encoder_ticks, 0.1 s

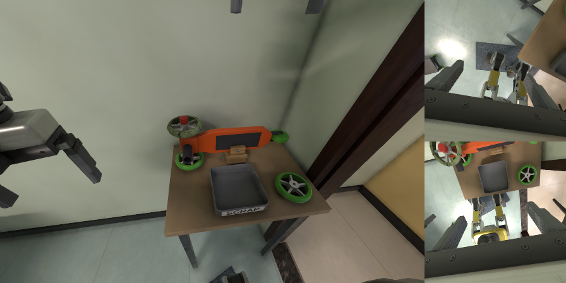R joints 159 23 -127 75 -32 107 -139, 374 -159 490, 0 0 -100, -2 -100 0, 108. L joints 101 60 -71 130 -67 107 -96, 303 216 261, 0 0 -100, 18 -98 0, 108. Torso joints 346. Base. Head -11 40. Camera 122 -16 468, 75 -15 -64, -20 -98 0
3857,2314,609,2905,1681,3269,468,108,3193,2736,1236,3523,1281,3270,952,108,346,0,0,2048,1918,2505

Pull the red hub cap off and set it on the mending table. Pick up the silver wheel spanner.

3793,2352,631,2941,1619,3230,560,68,3214,2668,1190,3462,1257,3250,953,68,346,0,0,2048,1919,2505
